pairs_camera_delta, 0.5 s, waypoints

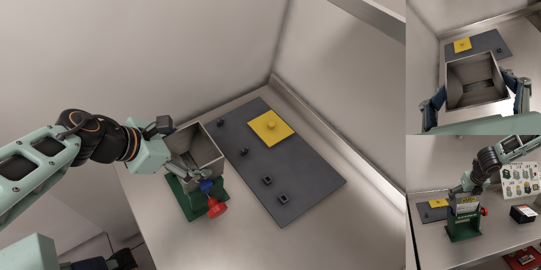R -25 41 598, 60 13 79, 50 71 -50, 120. Base. Camera 723, -3 -56 -83

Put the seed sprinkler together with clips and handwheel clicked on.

position x=+0 y=+1 z=+2 rotation rx=+0.1 ry=+0.0 rz=+0.0 grip=-11 | base forward=+0 left=+0 turn_left=+0.0
